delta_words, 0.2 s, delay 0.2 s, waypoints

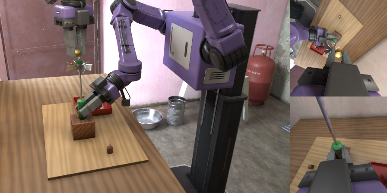R -179 424 808, -69 50 -53, -61 0 79, 21. L -181 224 780, 0 100 0, -68 0 -73, 24. Base. Camera 521, 2 41 91, 100 -5 0

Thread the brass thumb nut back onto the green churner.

R down 1 tipright 1 close 21 L down 1 away 12 cw 1 close 24 B500500500
